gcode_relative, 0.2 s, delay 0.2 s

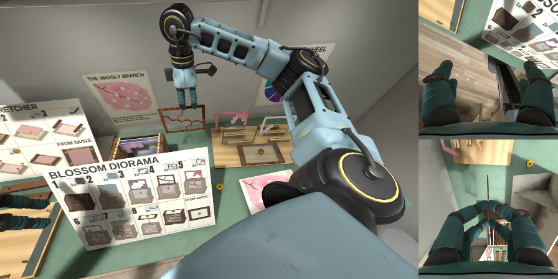R 485 -233 1086, -1 0 -100, -87 49 1, 0, tips 19 -5 129, 19 6 131, -19 6 130, -19 -5 131. L 338 217 1125, 0 0 -100, 0 -100 0, 112, tips 19 66 131, 19 -66 131, -19 -66 131, -19 66 131. Base. Head -36 51. Camera 115 -45 1402, 51 -38 -78, -59 -80 0

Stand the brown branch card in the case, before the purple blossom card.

T1 G91 G1 X12.6 Y44.2 Z0.1 A0.0 B0.2 C0.5 S0.0
